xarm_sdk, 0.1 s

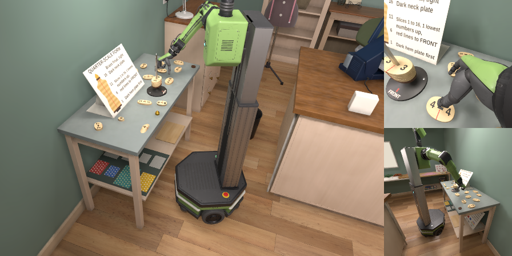R 334 -434 849, 7 44 -90, 95 -31 -8, 52, tips 15 1 124, 15 92 126, 6 44 74, -10 40 66. Base. Camera 380 1326 1811, -12 -76 -64, -99 11 6
arm.set_servo_cartesian([333.6, -434.3, 848.5, -174.9, -26.0, 69.7])
arm.set_gripper_position(460)
arm.move_thumb(14.9, 1.0, 124.1)
arm.move_index(15.3, 92.3, 125.5)
arm.move_middle(6.1, 43.5, 73.9)
arm.move_ring(-9.9, 40.2, 66.1)
base.move(0.0, 0.0, 0.0)

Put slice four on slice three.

arm.set_servo_cartesian([298.4, -441.1, 837.3, -173.4, -32.4, 71.0])
arm.move_thumb(15.5, 0.2, 124.1)
arm.move_index(15.4, 92.5, 125.5)
arm.move_middle(6.2, 43.3, 73.8)
arm.move_ring(-9.9, 40.2, 66.2)
